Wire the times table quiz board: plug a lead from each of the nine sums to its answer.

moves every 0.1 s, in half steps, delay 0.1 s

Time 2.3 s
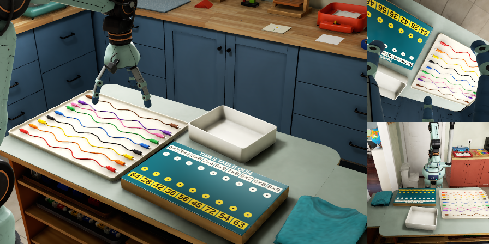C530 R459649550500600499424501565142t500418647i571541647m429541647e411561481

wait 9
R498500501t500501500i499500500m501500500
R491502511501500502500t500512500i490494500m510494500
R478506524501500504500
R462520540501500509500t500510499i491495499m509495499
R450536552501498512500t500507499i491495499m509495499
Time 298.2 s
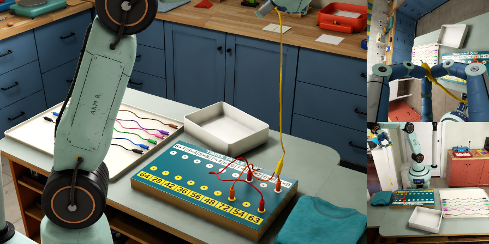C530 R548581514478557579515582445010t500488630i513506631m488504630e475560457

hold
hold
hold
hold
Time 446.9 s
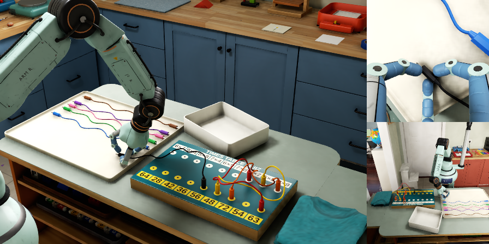C530 R448720581456587524576550458017t500482631i514508631m486508630e433592542

hold
Rt500506498i490495494m510495494
Rt500503501m511496494
Ri489495493m511496493
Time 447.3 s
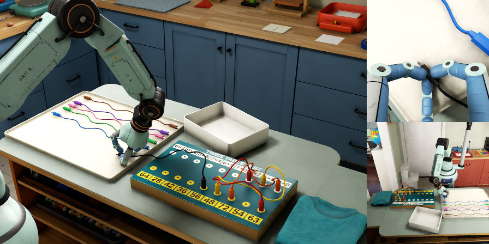C530 R448719580456586524576550458009t500489626i512506630m488506630e433592542

R500498500
R498494501t500501502i488496492m511496492
R498488501
R500484500i488496491m512497491
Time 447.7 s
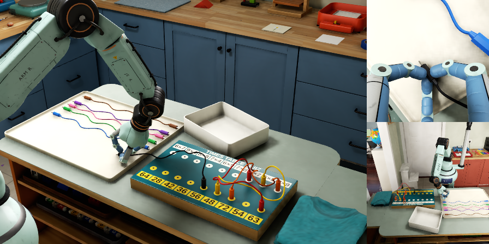C530 R448718581456586524576550458009t500489628i512506630m488505630e432591542

R500482500
R500486500
R500492500i488497491
Rm512498491
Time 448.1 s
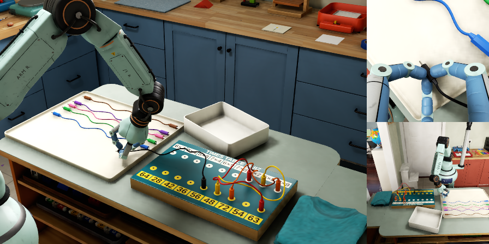C530 R448715581456587524576550458009t500489628i512506630m488505630e431589541

Rt500500501
hold
R500498500
R502490499499500498500i488498491
R504480498497500495500t500499502
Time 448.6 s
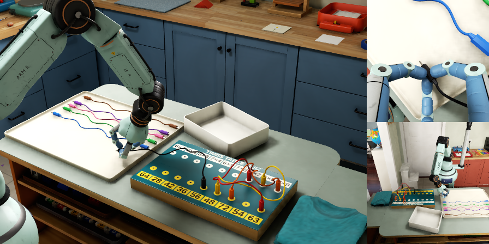C530 R448714581456587524576550458009t500489628i512506630m488505630e431589541

R509462495493500488500m513499491
R515446494490500481500i487497491
R528432489488498474500
R542426484486498469500
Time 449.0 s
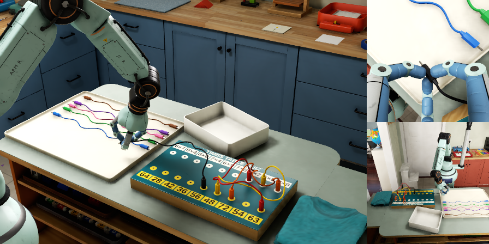C530 R452705579466592519581539456010t500488630i512506630m488506630e424582539

R559424479482498467500i488498491
R571428475481498465500m512498491
R582440471483498464500
R590452469483498464500
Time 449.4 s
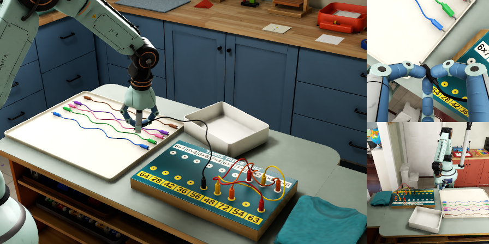C530 R466689574491599507588511454010t500487630i512506630m488506630e414572534

R596468466481498465500i487497491
R599482464480498463500
R604494464480498463500m513498491
R608500464480498463500
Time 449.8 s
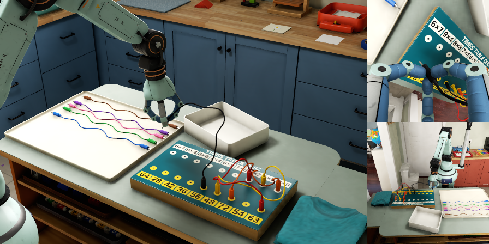C530 R488682566518598493588481456010t500487630i512507630m488506630e413571532

R604512464480498463500
R599522464480498463500
R593532466481498465500
R586544465483498468500i486497490
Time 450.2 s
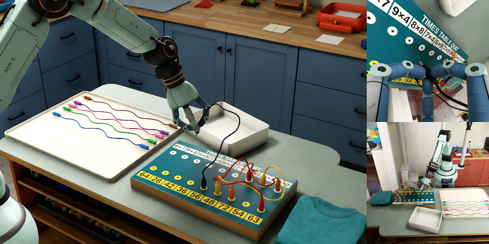C530 R511685558543588480579452462011t500487630i512507630m488506630e421577535

R574554464486500474500
R563560461490500481500
R550558457493498488500
R538548457
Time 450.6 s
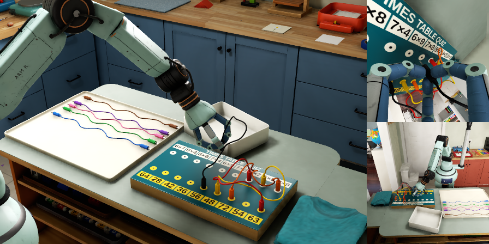C530 R527696550557577473570437467011t500487630i512507630m488506630e431587538

R531534460499500498500
R527524465
R518514474
R510506485
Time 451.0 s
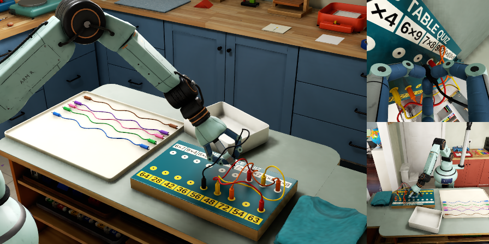C530 R534702542558576473569435468011t500487630i512507630m488506630e438593536

R505500493
hold
Rt500500501
hold
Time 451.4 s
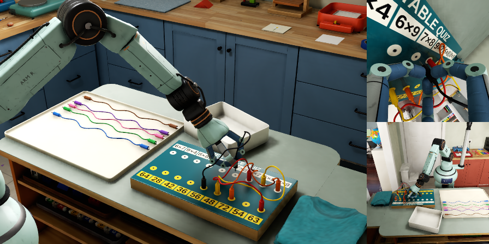C530 R535703540559576473569435468011t500487630i512507630m488506630e439593535

Ri487498491
R500502500499500498500m513499491
R499506503497500499500
R497510504497500499500i488498492m512499492
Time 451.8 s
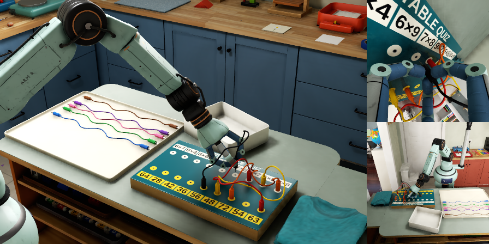C530 R535703540559576472569435468011t500486631i512507630m488507630e439593535

R499510503
R500508500
R501506497
R501506497
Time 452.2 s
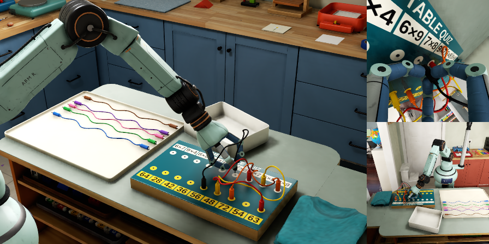C530 R535705541559575472569434469011t500486631i512507630m488507630e439595536

hold
R502504499
R502504499
R499504498
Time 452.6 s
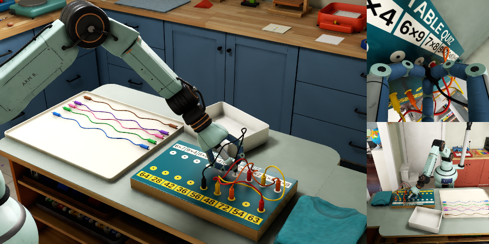C530 R535706540559575472569434469011t500486631i512507630m488507630e440596536

R500506500
R500506500
hold
R500504500i487498492
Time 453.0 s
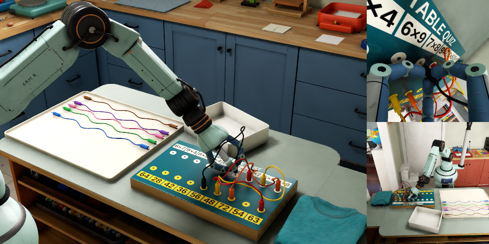C530 R535707540559575472569434469011t500487631i512507630m488507630e440596536

hold
hold
R500500500
Rt500500499
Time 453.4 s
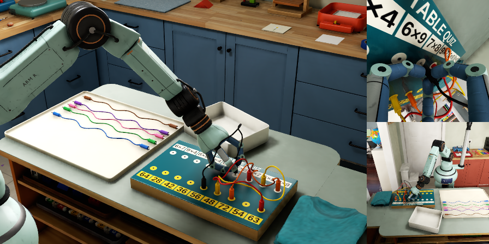C530 R535707540559575472569434469011t500487631i512508630m488507630e440596536

hold
hold
Rt500504496i492495494m508495494
Rt500504497
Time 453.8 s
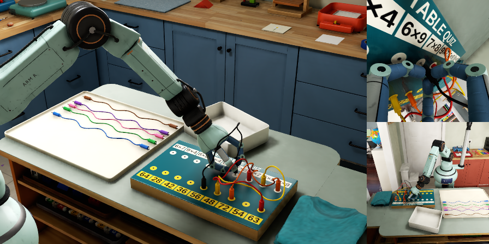C530 R535707540559575472569434469011t500487630i512507630m488507630e440596536

R500500500500498504500t500504497i490494493m510495493
R500500500501496511500t500503499
R502500499502494520500
R502500499503490526500i489496493
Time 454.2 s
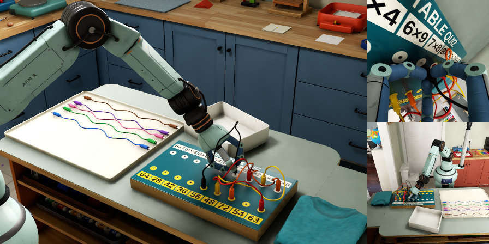C530 R535707540555579473573438470009t500489628i512506630m488505630e440596536

R503500501507488530500m511497493
R504500498508486532500
R504500498508484536500t500501500
R502502499510482540500t500504499i488494493m512495493
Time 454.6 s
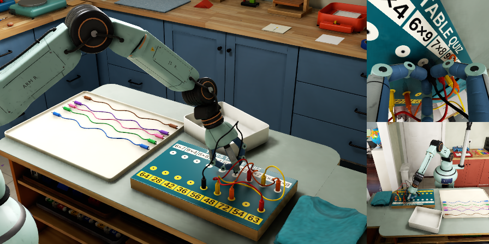C530 R535707540538591481587458475009t500490628i512506630m488505630e443597532

R503502501514478542500
R503502501517478543500i489495494m511496494
R503502501516480537500t500503499i489496494m511496494
R503502501513486525500t500502500i491497496m509497496
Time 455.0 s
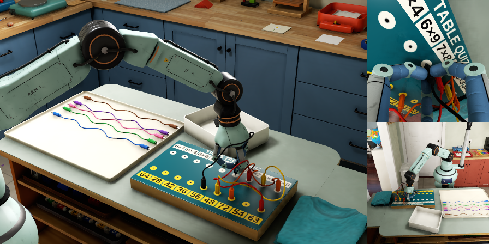C530 R534707540507600496599492488008t500490629i512505631m488505631e452608525

R501504502509492516500t500501500i493498497m507498497
Rt500500501i494499498m506499498
Rt500499501i496500498m505500498
Ri497500499m504500499
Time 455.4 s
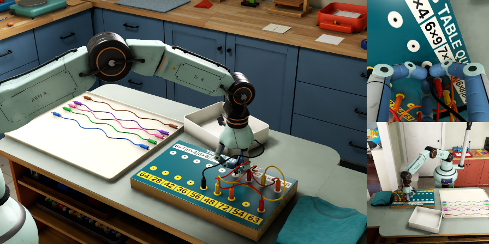C530 R534707541500600500600500492008t500490630i512505632m487505632e454612524

Rt500499501
Ri496500499
R499504498t500503499i493498497m508498496
R499506498t500506496i488496493m512495492
R499508498t500507495i487495491m514495491
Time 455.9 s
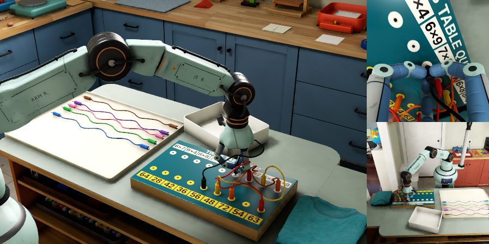C530 R534707541500600500600500492008t500490631i512505632m487505632e454612524

Rt500506496m514494491
R499508498
R499508498
hold
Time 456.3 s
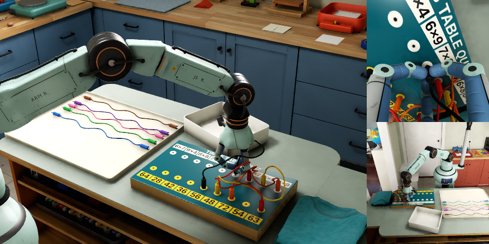C530 R534708540500600500600500492008t500490631i512505631m487505632e454612524

hold
R498504501
Rt500511492i481491485m520491484
R500506500t500516487i475488477m526488476
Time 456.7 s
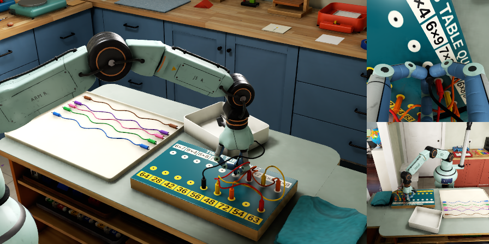C530 R534708540500600500600500492008t500490631i512505631m487504632e454611524

R500510500i475488476m527488475
R500514500t500517486
R500520500
R500522500
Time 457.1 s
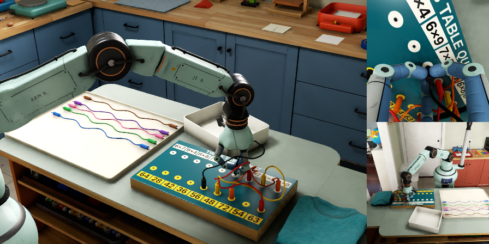C530 R534708540501600500600499492008t500491630i512505631m487504632e454612524

R500526500499500503500
R500530500
R500532500
hold
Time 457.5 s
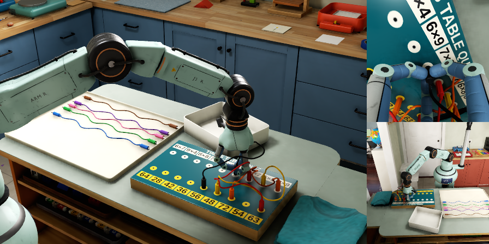C530 R534709540501600500600499492008t500491630i512505631m487505631e455612524

hold
R502522499
hold
hold
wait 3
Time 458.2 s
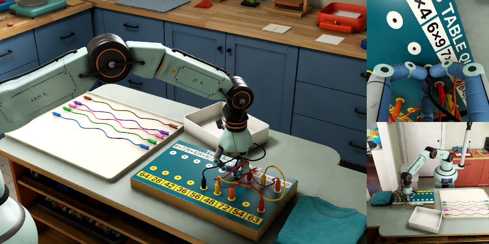C530 R534710540500600500600500492008t500491630i512505631m487505632e455613524

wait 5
R500514500
R499506498
R499504498
R500502500
R500500500
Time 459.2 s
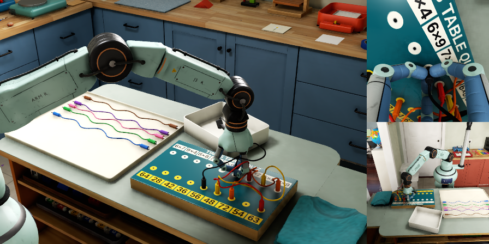C530 R533710540500600500600500492008t500491630i512505632m487505632e455612524

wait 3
R499500498i474487475
hold
hold
R500498500
hold
Rm528486473
hold
hold
R498498501
R498496501
hold
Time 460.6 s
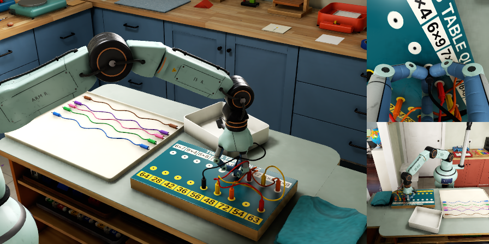C530 R533710540500600500600500492007t500491631i512505632m487505633e454612524

hold
Rt500517485i473486473
hold
hold
R498496501
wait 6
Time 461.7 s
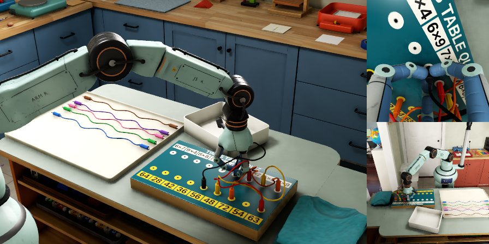C530 R533709540500600500600500492007t500491631i512505633m487505634e454612524

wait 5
R500496500
R500494500
hold
hold
R498494501
R498492501
hold
hold
hold
hold
R499488498
R501484497
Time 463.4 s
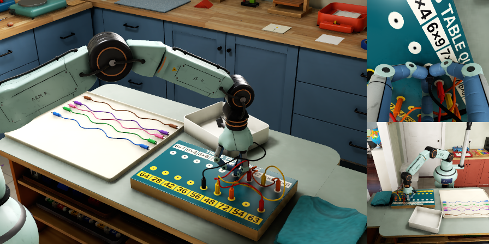C530 R534709541500600500600500492007t500491631i512505633m487505634e454612524

R502484499t500518485m529486471
R502486499
hold
hold
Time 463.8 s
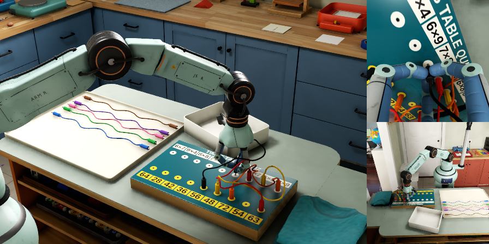C530 R534706540500600500600500492007t500492631i512505633m488505634e454611524

hold
hold
hold
hold
R497502499
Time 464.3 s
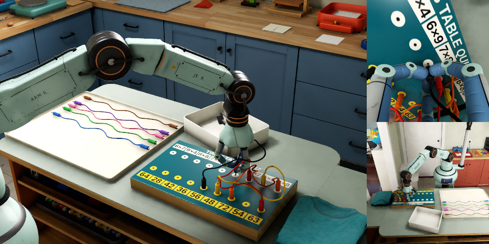C530 R534706540500600500600500492007t500492631i512505633m488505634e454611524

hold
hold
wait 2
R500502500
R500506500
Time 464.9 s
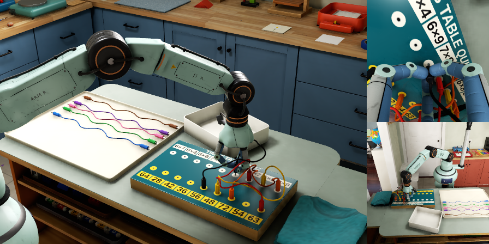C530 R534706540500600500600500492007t500492631i512505633m488505634e454611524

R500512500
R500514500
R500516500
R499516498
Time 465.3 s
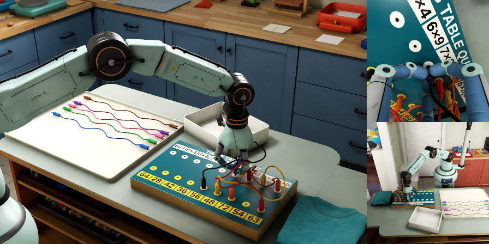C530 R534708540500600500600500492007t500492631i512505633m488505634e454612524

R500522500
R502526499
R502528499
R502522499
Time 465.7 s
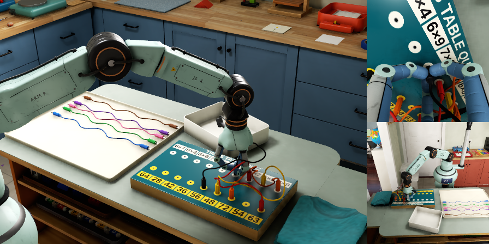C530 R533710540500600500600500492007t500491631i512504633m488505634e455612524

R502520499
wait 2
R502512499
R500504500
R500500500
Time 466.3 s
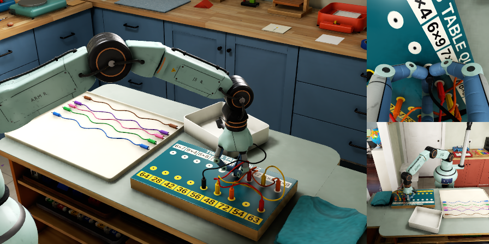C530 R533709540500600500600500492007t500491631i512504633m488505634e454612524

R500498500
hold
hold
R500496500
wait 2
R500498500t500516486i474488475m526486474
R500502500t500507493i484493486m517492486
Rt500489500i503504497m497503497
Rt500483502i510508499m491507499
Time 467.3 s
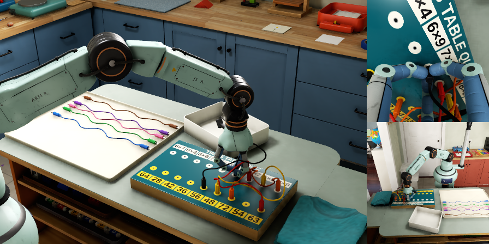C530 R533709540500600500600500492007t500491631i512504633m488505634e454612524

Rt500482503i511510500m489509499
Rt500491501m489508500
Rt500498500i503503501m492505500
Ri501500500
